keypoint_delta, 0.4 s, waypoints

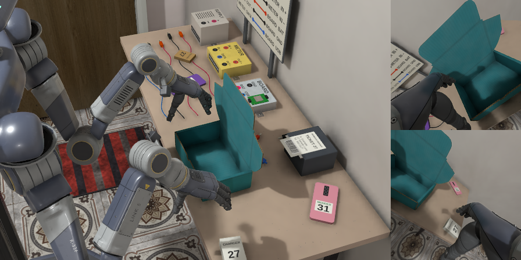R 9 953 769, 0 100 0, 96 0 29, 96, tips 15 -12 123, 21 106 124, 4 106 125, -13 107 122, -28 104 102. L -21 969 1119, 0 100 0, -96 0 -29, 96, tips 15 12 123, 21 -106 124, 4 -106 125, -13 -107 122, -28 -104 102. Base. Camera 1118, 0 68 73, 100 0 0

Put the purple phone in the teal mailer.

R530537483517501515483500497t500513501i500485502m500487500r500486500l500491505 L488519542507503516506498477t500496501i500507501m500505500r500506500l500503502 B500500500
